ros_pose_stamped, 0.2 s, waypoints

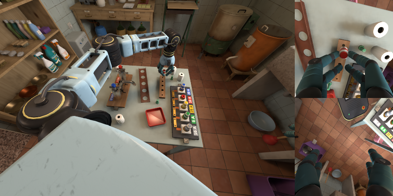R 388 -321 254, 0 0 -100, 38 93 0, 112, tips 19 -66 131, 19 66 131, -19 66 131, -19 -66 131. L 587 232 81, 0 0 -100, 64 -77 0, 17, tips 18 16 131, 19 -17 131, -19 -10 129, -19 10 129. Base. Head 35 57. Camera 111 40 542, 44 31 -84, 57 -82 0
right_pose: {position: {x: 0.3880, y: -0.3213, z: 0.2544}, orientation: {x: -0.192, y: -0.981, z: 0.001, w: 0.001}}
right_gripper: {position: 0.1117}
right_thumb: {thumb_x: 0.0186, thumb_y: -0.0659, thumb_z: 0.1312}
right_index: {index_x: 0.0186, index_y: 0.0657, index_z: 0.1312}
right_middle: {middle_x: -0.0186, middle_y: 0.0657, middle_z: 0.1312}
right_ring: {ring_x: -0.0186, ring_y: -0.0657, ring_z: 0.1312}
left_pose: {position: {x: 0.5870, y: 0.2317, z: 0.0807}, orientation: {x: -0.940, y: -0.342, z: 0.001, w: 0.001}}
left_gripper: {position: 0.0168}
left_thumb: {thumb_x: 0.0182, thumb_y: 0.0162, thumb_z: 0.1312}
left_index: {index_x: 0.0186, index_y: -0.0169, index_z: 0.1312}
left_middle: {middle_x: -0.0186, middle_y: -0.0102, middle_z: 0.1286}
left_ring: {ring_x: -0.0186, ring_y: 0.0103, ring_z: 0.1290}
base: {forward: 0.0000, left: 0.0000, turn_left: 0.000}
head: {pan: 0.610, tilt: 0.995}

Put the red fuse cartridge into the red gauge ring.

right_pose: {position: {x: 0.3879, y: -0.3216, z: 0.2543}, orientation: {x: -0.192, y: -0.981, z: 0.001, w: 0.001}}
left_pose: {position: {x: 0.5725, y: 0.2033, z: 0.0921}, orientation: {x: -0.939, y: -0.343, z: 0.001, w: 0.001}}
left_gripper: {position: 0.0018}
left_thumb: {thumb_x: 0.0182, thumb_y: 0.0142, thumb_z: 0.1302}
left_index: {index_x: 0.0186, index_y: -0.0129, index_z: 0.1302}
left_middle: {middle_x: -0.0186, middle_y: -0.0142, middle_z: 0.1306}
left_ring: {ring_x: -0.0186, ring_y: 0.0143, ring_z: 0.1300}
base: {forward: -0.0002, left: 0.0001, turn_left: 0.000}
